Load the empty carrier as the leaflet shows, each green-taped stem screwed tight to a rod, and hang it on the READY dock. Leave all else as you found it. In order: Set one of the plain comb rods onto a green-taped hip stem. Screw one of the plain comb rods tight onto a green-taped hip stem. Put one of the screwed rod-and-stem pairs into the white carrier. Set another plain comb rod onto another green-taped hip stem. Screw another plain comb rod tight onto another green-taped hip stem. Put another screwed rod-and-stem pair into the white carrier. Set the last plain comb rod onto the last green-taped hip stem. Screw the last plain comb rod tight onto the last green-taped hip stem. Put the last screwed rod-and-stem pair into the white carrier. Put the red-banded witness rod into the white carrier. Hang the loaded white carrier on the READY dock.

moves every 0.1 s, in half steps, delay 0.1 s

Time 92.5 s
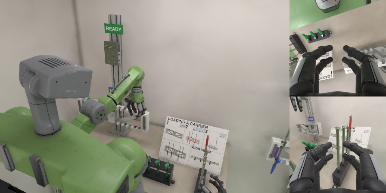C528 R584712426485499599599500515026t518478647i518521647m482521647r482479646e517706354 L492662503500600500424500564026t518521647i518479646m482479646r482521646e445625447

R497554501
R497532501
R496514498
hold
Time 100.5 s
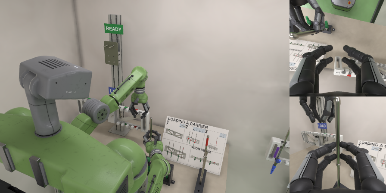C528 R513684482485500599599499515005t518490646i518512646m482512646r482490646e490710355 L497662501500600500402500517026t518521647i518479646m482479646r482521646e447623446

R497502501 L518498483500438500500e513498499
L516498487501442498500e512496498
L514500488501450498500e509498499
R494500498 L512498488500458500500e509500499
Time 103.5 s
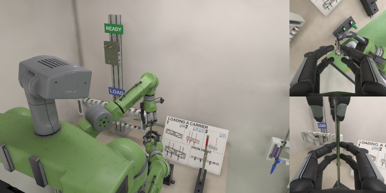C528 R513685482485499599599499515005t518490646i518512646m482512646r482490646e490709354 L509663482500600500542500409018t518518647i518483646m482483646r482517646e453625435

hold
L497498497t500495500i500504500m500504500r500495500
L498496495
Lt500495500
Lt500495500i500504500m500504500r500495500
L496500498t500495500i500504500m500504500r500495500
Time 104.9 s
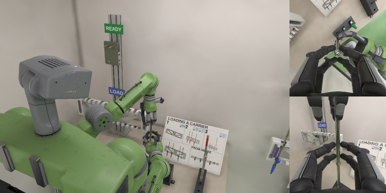C528 R513685482485500599599499515011t518487647i518515647m482515647r482487646e490709354 L509663482500600500542500409007t518509647i518487647m482493646r482505646e453625435

Rm500502500 Li500518492
Li500517493m500515493
Rr500499500 Lt500489495
hold
L496498498500506500500
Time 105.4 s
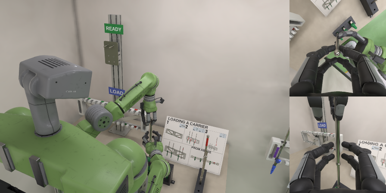C528 R513685482485500599599499515018t518483647i518518647m482517647r482483646e490709354 L509663481500600500542500409005t518509646i518487646m482494646r482504646e453625435

L495498502500530500500
L492498508500560500500
R498500499 L495498513501588498500
L498498516499606497500
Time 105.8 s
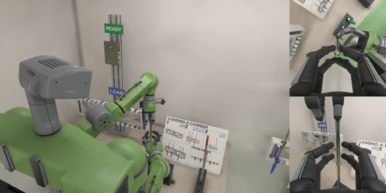C528 R513685482485500599599499515018t518483647i518518647m482517647r482483646e490709354 L509663483500600500503500400005t518509646i518487646m482494646r482504646e453627436

R498498499 L500498515500614500500
L505498515500616500500
R498498499 L508498512500614500500
R498498499 L509498510500614500500
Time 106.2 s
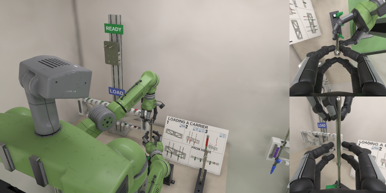C528 R513685482485500599599499515018t518483647i518518647m482517647r482483646e490709354 L510663487500600500435500424005t519509646i518487646m482494646r482504646e455628439

R498498499 L512498507501616498500e511492509
R498498499e501498503 L514498503501616498500e508482506
R498498499 L513498499501616498500e510480502
Re501508507 L512498496500616500500e510486502
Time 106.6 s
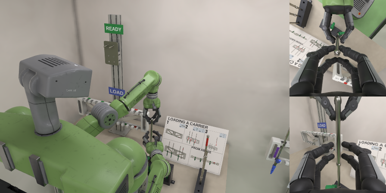C528 R514685483485500599599499515018t518483647i518518647m482517647r482483646e490709354 L514663488500600500400500498005t519509646i518487646m482494646r482504646e457626441

R498498499 L512498492500616500500e513490501
L511498489501616498500e512496498
R498496499 L510498487501616498500e508502497
R498500499 L506498485501616498500e509502495
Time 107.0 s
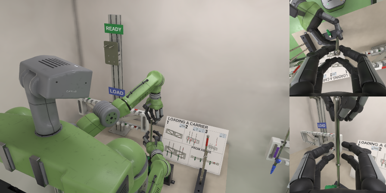C528 R514685483485500599599499515018t518483647i518518647m482517647r482483646e490709355 L518663487500600500441500581005t519509646i518487646m482494646r482504646e460624440

L501498483500616500500e505502493
L499498480500616500500e501504492
Re503500503 L495498481500616500500e499508491
R497498501e501496503 L491498481500616500500e497508492
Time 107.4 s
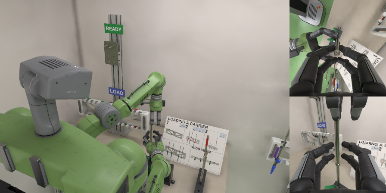C528 R514685483485500599599499515018t518483647i518518647m482517647r482483646e490710355 L519663484500600500511500599005t519509646i518487646m482494646r482504646e460624439

L487498484500616500500e493508491
Re502500505 L485498485500614500500e492510492
L481498488500614500500e492508494
R498498499e501500503 L482498491500614500500e491508496
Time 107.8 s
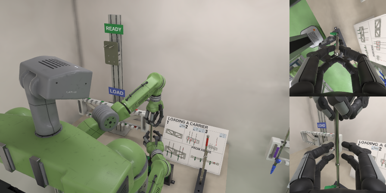C528 R514685483485500599599499515018t518483647i518518647m482517647r482483646e490709355 L517663481500600500582500557005t519509646i518488646m482494646r482504646e459626437

Re501498503 L483498495500600500500e492508499
L484498498500578500500e495504502
L488498497500546500500
hold
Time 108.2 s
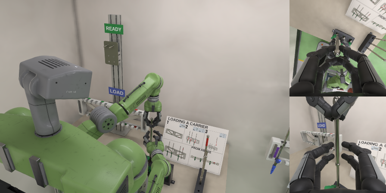C528 R515685483485500599599499515018t518483647i518518647m482517647r482483646e491709355 L514663480500600500600500495005t519509646i518488646m482494646r482504646e457628436

hold
hold
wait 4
R494498500t500505500i500494500m500495500r500505500
hold
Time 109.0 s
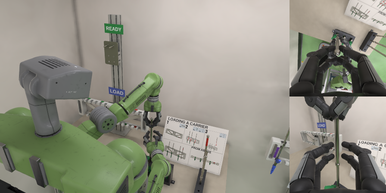C528 R515685483485500599599499515018t518483647i518518647m482517647r482483646e490709355 L514663480500600500600500492005t519509646i518488646m482494646r482504646e457628436

Rt500505500i500494500m500495500
Rt500505500i500494500m500495500r500505500
Rt500501500i500499499m500494500r500505500
Rt500502499i500497499m500498499r500501500 L495498496t500492497i501513495m500512495r500489495
Rt500507497i500489496m500491496r500508497 Lt500497499i500505498m500504498r500496498
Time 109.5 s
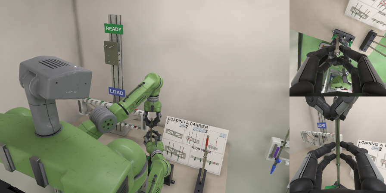C528 R514685483485500599599499515008t518488647i518513648m482512648r482488647e490709355 L514663480500600500600500492005t519509646i518488646m482494646r482504646e457628436

Rt500512494i500482492m500484492r500515492 L494496498t500501500i500499500m500499500r500501500
Rt500515493i500478490m500480490r500520490 Li500499500m500499500r500501500
Lt500502500i500498500m500498500r500502500
Rr500518491 Lt500502500i500498500m500498500r500502500
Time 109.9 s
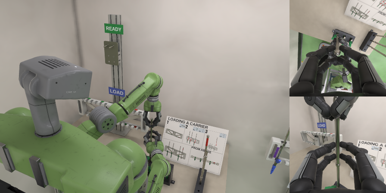C528 R514685483485500599599499515005t518490646i518511647m482511646r482489646e490709355 L514663480500600500600500492010t519511647i518486647m482492646r482507646e457628435

Ri500480490 Lt500505500i500494500m500493500r500507500
Lt500506500i500495500m500492500r500509500
Lt500504500i500498500r500509500
Li500501500
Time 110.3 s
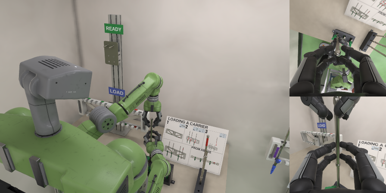C528 R514685483485499599599499515005t518490646i518511647m482511646r482489646e490709355 L514663480500600500600500492020t519517647i518481647m482485646r482514646e457628435

hold
hold
L497500497500496500500
L501500498500470500500m500499500
L505498498500438500500
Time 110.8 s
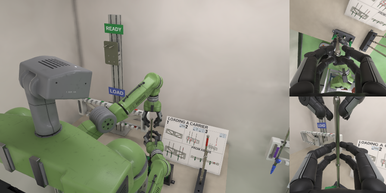C528 R514685483485499599599499515005t518490646i518511647m482511646r482489646e490709355 L514663480500600500600500495019t519517647i518483647m482483646r482517646e457628435

L510498502500410500500
L511498505500394500500e510482506
L510498508501388498500e511488509
L509498510501386498500e509492510
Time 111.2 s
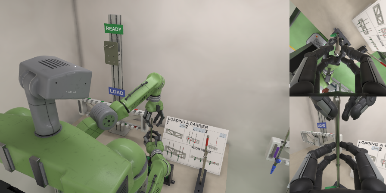C528 R514685483485499599599499515005t518490646i518511647m482511646r482489646e490709355 L517663481499600500581501559019t519517647i518483647m482482646r482517646e459623436

Re501496503 L505498513501386498500e510492513
Re503514508 L501498513500386500500
L496498516500384500500e505490513
L494496515502384501500e504498512
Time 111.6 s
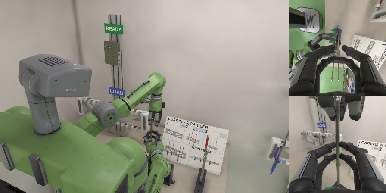C528 R514685483485499599599499515005t518490646i518511647m482511646r482489646e490709355 L519663484500600499520501598019t519517647i518483647m482482646r482517646e460621438

L492496514503386499500e500500511
L488500512501386498500e498502510
L483500510500386500500e494504510
L480498507500384500500e492502508
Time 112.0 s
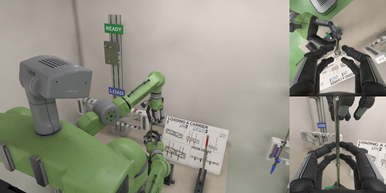C528 R514685483485499599599500515005t518490646i518511647m482511646r482489646e490709355 L518663487500600500440500580019t519517647i518483647m482482646r482517646e460621440

Re502502505 L479500504500384500500e490506504
Re503498503 L480500502500386500500e490508502
Re501494503 L479498498500386500500e489512500
L477498493500384500500e488512497
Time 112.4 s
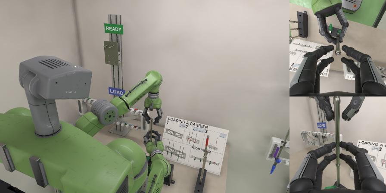C528 R514685483485499599599499515005t518490646i518511647m482511646r482489646e490709355 L514663489500600500400500497019t519517647i518483647m482482646r482517646e457622440

Re503502503 L479498489500384500500e489510495
Re503500503 L482498486500384500500e490508494
Re501496503 L485498485500384500500e492508494
L488500482500384500500e494508493
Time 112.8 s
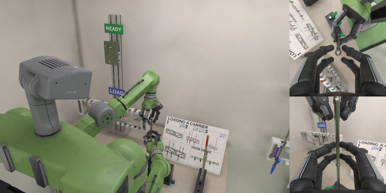C528 R514685483485499599599499515005t518490646i518511647m482511646r482489646e490709355 L511663488500600500428500430019t519517647i518483647m482482646r482517646e455624439

Re503500503 L491500481500384500500e495508491
L495500481500384500500e497502492
L499498480498384499500e500498494
L501498481498388499500e500494494
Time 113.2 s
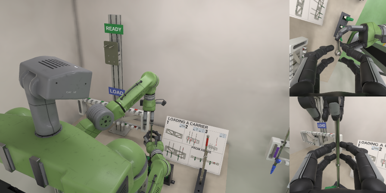C528 R514685483485499599599499515005t518490646i518511647m482511646r482489646e490709355 L510663484500600500516500401019t519517647i518483647m482482646r482517646e454625436

L502498484500402500500e502496494
L503498488500420500500e504492495
L500498494500454500500e503496499
L497498497500484500500
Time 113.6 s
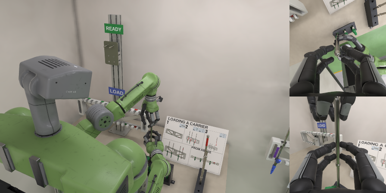C528 R514685483485499599599499515005t518490646i518511647m482511646r482489646e490709355 L511663481500600500570500429019t519517647i518483647m482482646r482517646e454624435

hold
hold
L495498496
L494498493t500496499i500503500m500502500r500498500
L496498494t500494499i500505500m500504500r500496500
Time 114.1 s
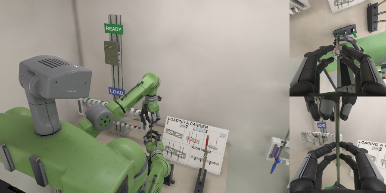C528 R514685483485499599599499515005t518490646i518511647m482511646r482489646e490709355 L511663481500600500575500434018t519517647i518483647m482482646r482517646e454624434

L497496497t500494500i500505500m500504500
Lt500496500i500505500m500504500r500496500
Lt500496500i500501499m500504500r500496500
Lt500499500i500500499m500504500r500496500
